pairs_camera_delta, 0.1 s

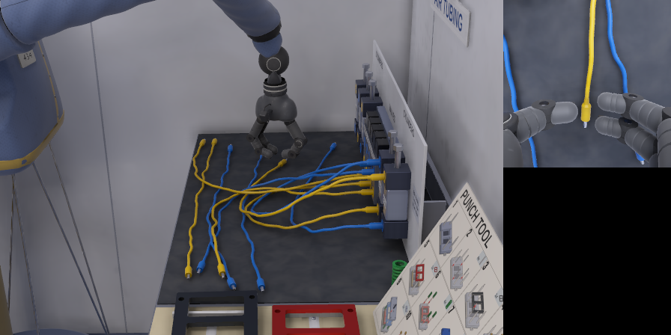R 71 -30 2023, 6 90 43, -88 -16 45, 21, tips 0 -22 159, 15 21 160, -15 21 160. Base. Camera 821, -3 -92 -40

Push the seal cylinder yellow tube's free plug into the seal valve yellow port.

position x=+0 y=+2 z=+0 grip=+1 thumb thumb_x=+0 thumb_y=+0 thumb_z=+0 index index_x=+0 index_y=+1 index_z=+0 middle middle_x=+0 middle_y=+0 middle_z=+0 | base forward=+0 left=+0 turn_left=+0.0
